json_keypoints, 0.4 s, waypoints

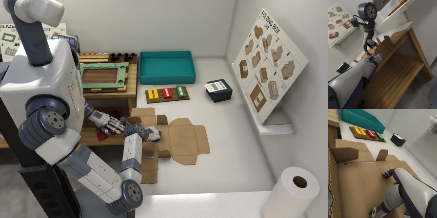R 388 87 816, -5 13 -99, 81 58 4, 96, tips 17 -12 122, 24 106 124, 6 107 125, -10 40 66, -22 39 60. L 179 177 804, 24 -12 -96, -85 46 -27, 30, tips 56 -104 74, 27 -144 97, 4 -154 100, -18 -146 97, -39 -121 88. Base. Camera 328 -779 1854, 11 72 -68, 99 -15 1
{"right": {"points": [393.1, 71.1, 934.6, 340.5, 53.2, 813.4, 434.6, 120.8, 818.1], "thumb": [16.7, -12.0, 122.0], "index": [23.7, 105.8, 123.8], "middle": [6.1, 107.2, 125.0], "ring": [-9.7, 40.3, 66.4], "little": [-21.5, 38.9, 60.0]}, "left": {"points": [150.6, 191.5, 919.7, 158.2, 188.0, 797.4, 200.7, 165.2, 811.0], "thumb": [55.6, -103.9, 74.4], "index": [26.5, -143.8, 96.9], "middle": [4.5, -154.3, 99.9], "ring": [-17.9, -146.0, 96.5], "little": [-39.3, -120.6, 88.2]}, "base": [0.0, 0.0, 0.000]}

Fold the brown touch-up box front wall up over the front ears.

{"right": {"points": [391.2, 70.5, 921.6, 340.6, 54.5, 801.1, 428.4, 117.9, 804.5], "thumb": [17.5, -6.9, 123.0], "index": [23.7, 105.7, 123.8], "middle": [8.1, 102.4, 127.0], "ring": [-9.5, 40.1, 66.7], "little": [-20.7, 38.8, 60.3]}, "left": {"points": [125.8, 194.7, 895.0, 136.0, 189.6, 772.7, 180.0, 166.0, 788.5], "thumb": [56.5, -103.6, 74.6], "index": [26.5, -143.0, 96.3], "middle": [3.2, -158.3, 94.2], "ring": [-18.2, -145.7, 95.5], "little": [-40.0, -123.0, 85.0]}, "base": [0.0, 0.1, 0.000]}
